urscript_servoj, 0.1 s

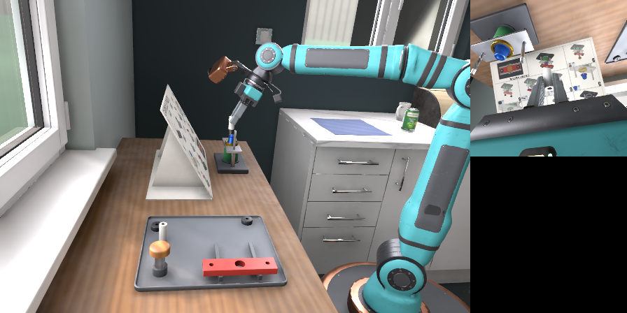R joints 30 -9 103 15 62 -34, 601 -255 202, 47 0 -88, 2 100 1, 17. Camera 784 800 473, -17 -92 -35, -98 16 8
servoj([0.5295, -0.1559, 1.7957, 0.2692, 1.0868, -0.5858])
rq_move(216)

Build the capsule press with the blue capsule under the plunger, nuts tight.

servoj([0.6183, -0.1448, 1.7855, 0.2973, 1.1124, -0.6780])
rq_move(255)
